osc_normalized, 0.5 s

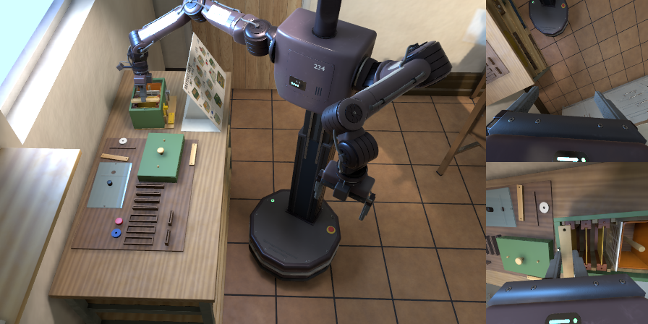R 215 -732 1033, 23 10 -97, -80 -56 -24, 21. L 543 288 1404, 0 0 -100, 0 100 0, 110. Base. Camera 1152 384 2266, -54 -34 -77, -53 85 -1

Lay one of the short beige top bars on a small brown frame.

[0.013, -0.025, -0.081, -0.064, -0.045, -0.013, 0.77, 0.005, -0.005, -0.001, 0.000, 0.000, 0.000, -1.00, 0.000, 0.000, 0.000]
